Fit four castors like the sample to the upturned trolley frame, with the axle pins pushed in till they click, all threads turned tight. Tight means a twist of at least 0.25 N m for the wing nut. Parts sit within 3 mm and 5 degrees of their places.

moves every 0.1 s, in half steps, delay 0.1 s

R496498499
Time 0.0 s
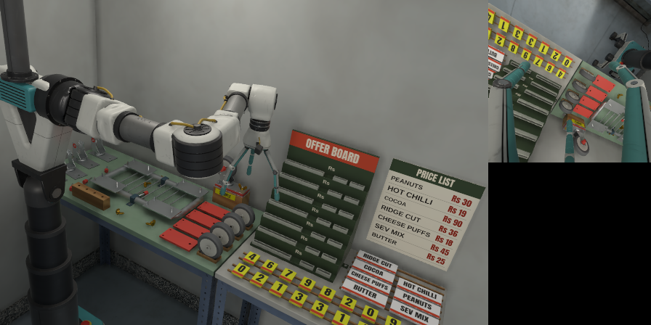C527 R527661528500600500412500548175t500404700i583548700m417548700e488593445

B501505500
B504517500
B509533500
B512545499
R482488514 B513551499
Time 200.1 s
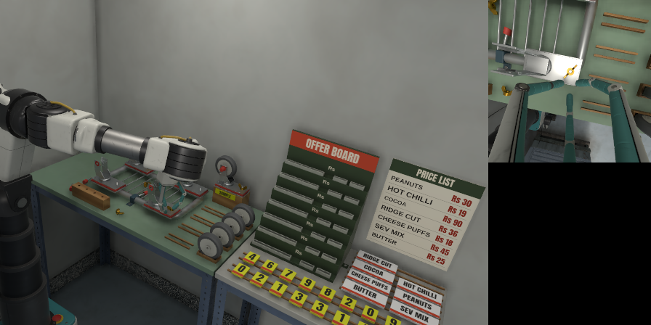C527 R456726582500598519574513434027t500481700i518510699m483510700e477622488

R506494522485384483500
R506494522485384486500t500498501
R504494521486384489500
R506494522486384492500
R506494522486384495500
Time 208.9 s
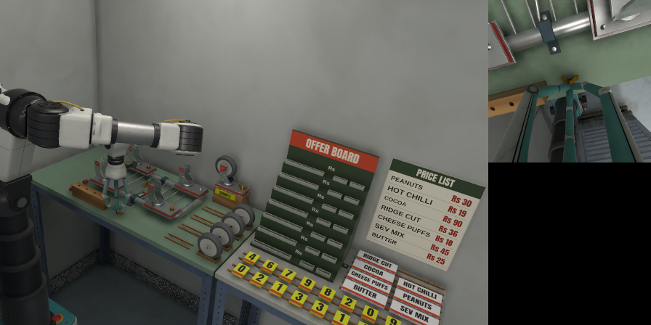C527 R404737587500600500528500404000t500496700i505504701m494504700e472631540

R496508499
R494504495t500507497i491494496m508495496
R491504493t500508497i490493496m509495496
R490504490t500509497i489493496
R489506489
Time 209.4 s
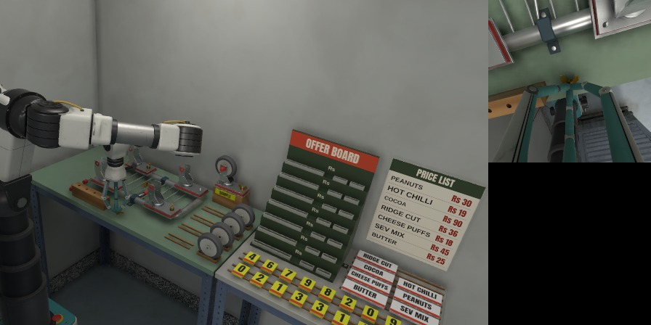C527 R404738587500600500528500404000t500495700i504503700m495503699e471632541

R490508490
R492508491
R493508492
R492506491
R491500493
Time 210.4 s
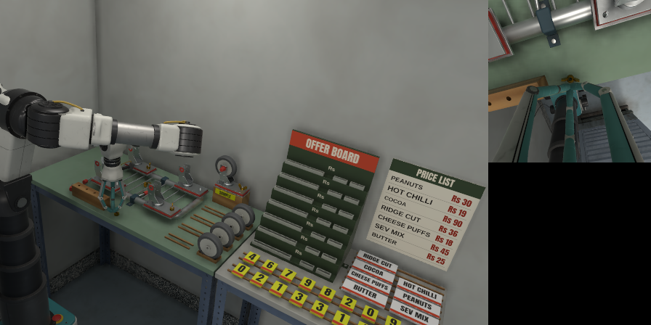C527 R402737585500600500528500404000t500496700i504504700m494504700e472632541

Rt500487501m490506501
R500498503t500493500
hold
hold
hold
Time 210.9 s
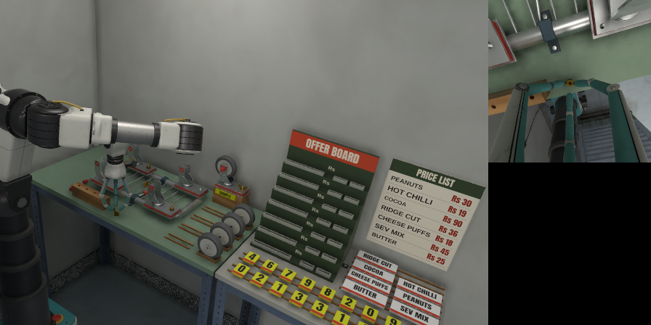C527 R404735587500600500528500404025t500480699i516510699m484510700e472630541

R498506499501502498500
R501516498501506498500
R500526497
R500530500
R498528499
R497522500500500500500
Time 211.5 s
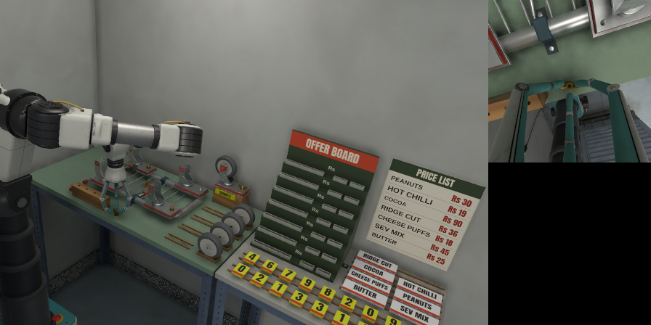C527 R404740587500600500525500403026t500480699i516510699m484510700e471633541

R498514499
hold
hold
Rt500502500i498499500m503498500
Rt500504500i496498500m504497500
Rt500504500m505497500
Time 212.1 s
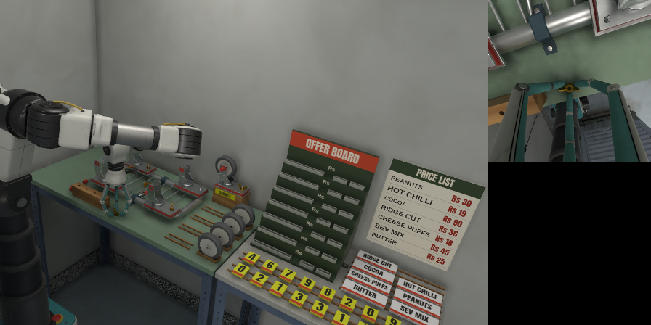C527 R404742587500600500526500403025t500481699i516510699m484509700e471634541

Rt500504500i496498500m504497500
Rt500504500i496497500m505498500
Rt500504500m501500500
R497500500t500501500i501500500
Rt500504499i495497498m507496498
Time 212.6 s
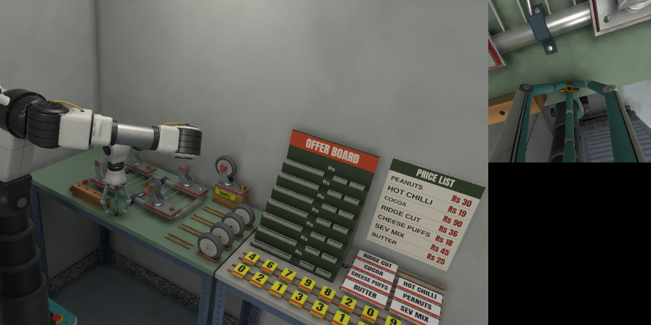C527 R404742587500600500526500403015t500486700i512507700m487508700e471634541

Rt500508497i489494495m513492495
Rt500511496i485492494m516490494
hold
hold
R498464499m514491494
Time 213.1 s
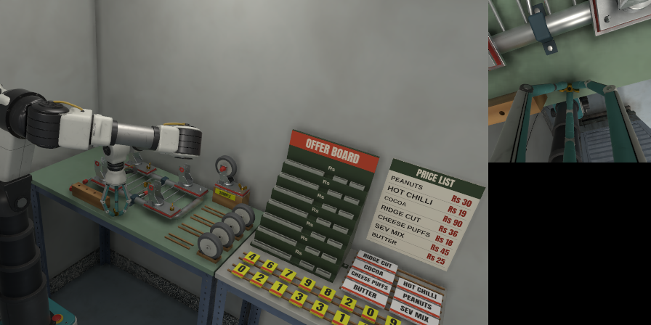C527 R404742587500600500526500403012t500488699i510506699m488507700e471634541

R497424500i488493495
R497376500e516434479
R497348498e517418475
R502332501500504500500
R515334509500512500500i490493496m512488494
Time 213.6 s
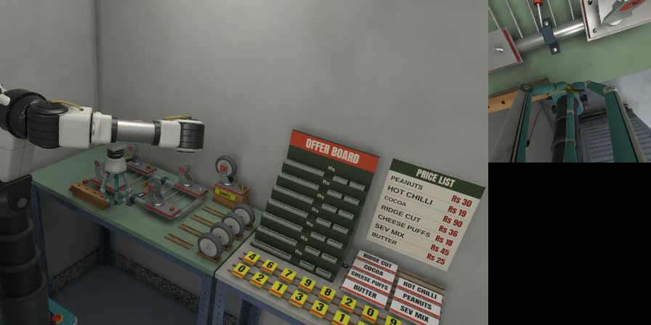C527 R404726587500600501526501403012t500487699i508506698m490508699e473626539

R549368531497536500500i491493496m512491495
R589410554497562500500
R622460575497584500500e513484454
R638494583500594500500e507496468
R643514586501598498500
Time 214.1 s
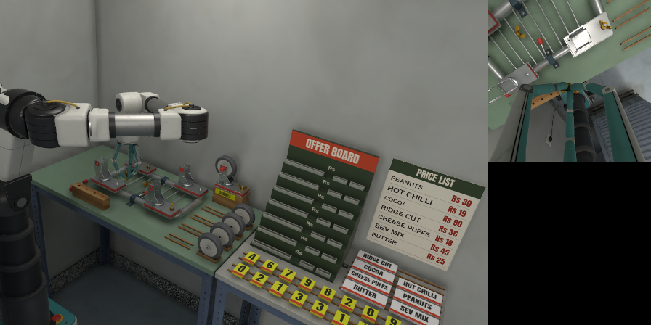C527 R417701595500600500496500400007t500489698i505505697m490506699e476614530

R645522587501600498500
R646522586501600498500
R646524586501600498500
R646522586501598498500
R643524586501598498500
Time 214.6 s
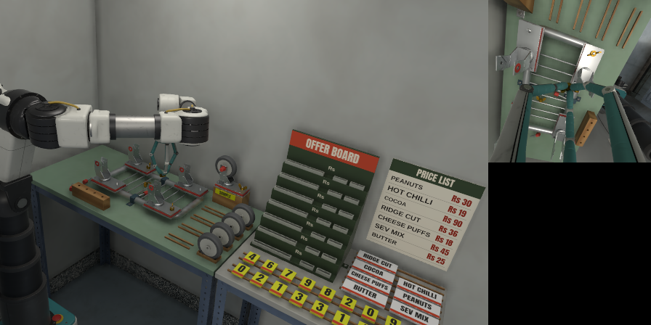C527 R449705614499600500430499429007t500489698i505505697m490506699e476616531

R639526585502596497500e480518565
R629534578501590496500
R602550561501570496500
R571566543502550497500
R536576523502526497500
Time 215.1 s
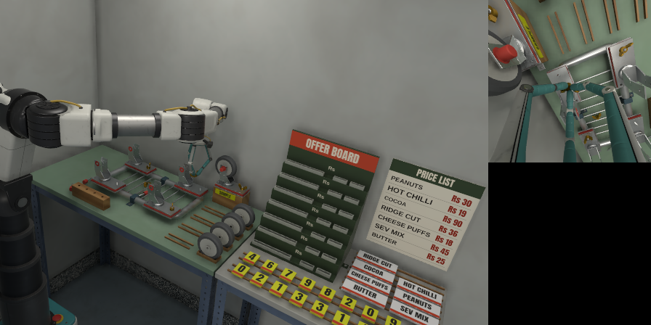C527 R478712631499600499401499489007t500489698i505505697m490506699e471621544

R514574511501512498500
R500552503
hold
hold
hold
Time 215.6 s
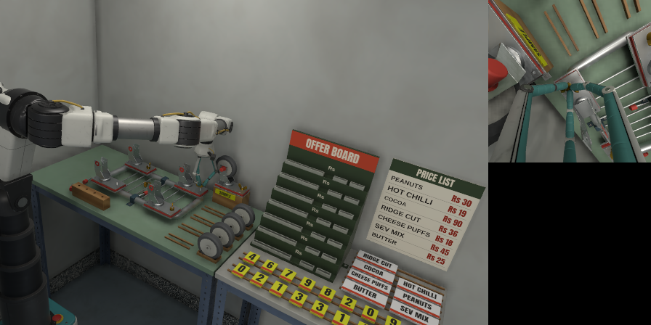C527 R483725634499600500400499501007t500489698i505505697m490506699e468628549

R497500498501500498500
hold
R498496496
R501492496
R503488492
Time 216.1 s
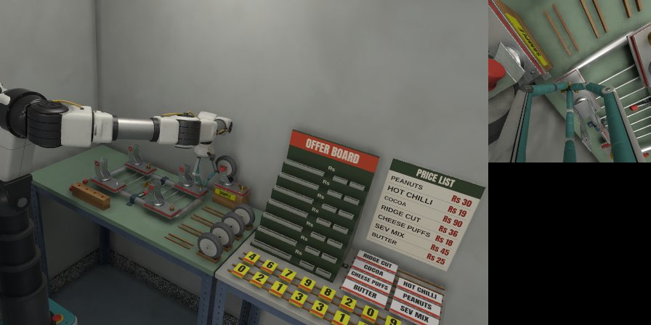C527 R483725634500600500400500501007t500489698i505505697m490506699e469628548

R505484491
R502486491
R501494493
R498506496
R498514499
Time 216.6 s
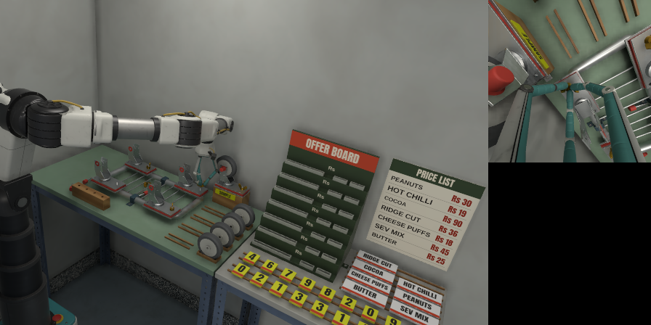C527 R484724632500600500400500501007t500489698i505505697m490506699e470627547

R498516499
hold
hold
hold
R497490500500498500500
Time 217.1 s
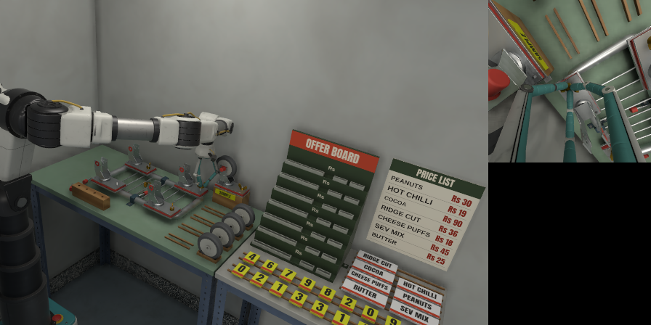C527 R484725632500600501400500501007t500489698i505505697m491506699e469628547

R497476500
R497472500500498500500
R497478498500498500500
hold
hold
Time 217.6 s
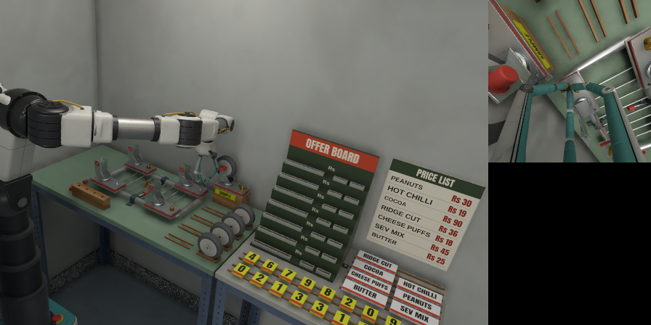C527 R484722633500600501400500500007t500489698i505505697m491506699e470627546

R497496500
hold
R496498499
R495502496
R495506496
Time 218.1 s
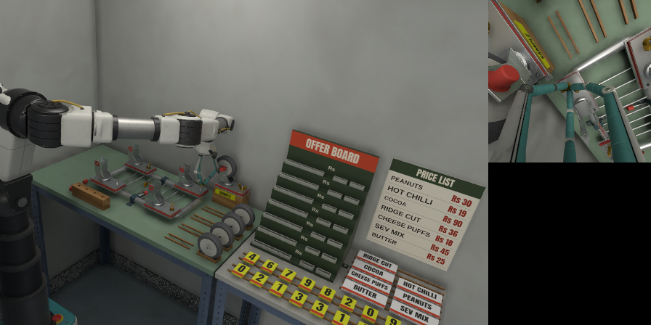C527 R484722633500600500400500499007t500489698i505505697m491506699e470627546

R498508496
R497510498
R498514499
R497514500
hold
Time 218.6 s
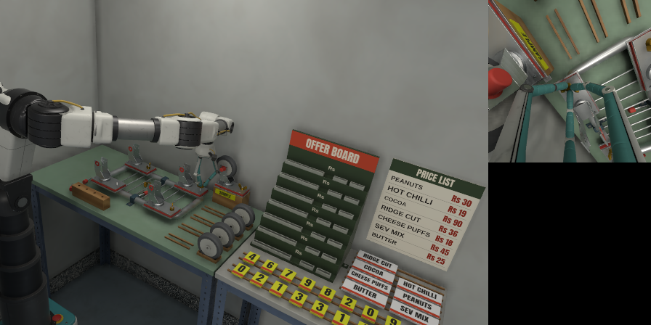C527 R484725632500600500400500499007t500489698i505505697m491506699e470628546

hold
R498502499498500499500
hold
hold
R497486498
